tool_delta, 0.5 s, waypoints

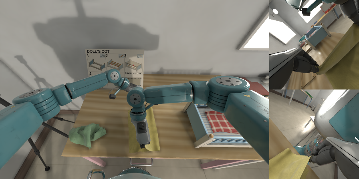R 36 513 145, 0 100 0, 14 0 -99, 0, tips 16 42 125, 21 51 126, 6 46 125. L 23 514 366, 15 99 0, -99 15 -1, 0, tips 15 -45 125, 22 -52 126, 5 -48 126. Base. Head 0 49. Camera 1419, 0 75 66, 100 0 0

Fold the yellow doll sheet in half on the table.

R556505459500500500501t502530485i497479490m499491495 L498436468484500500500t506462479i496528486m501513491
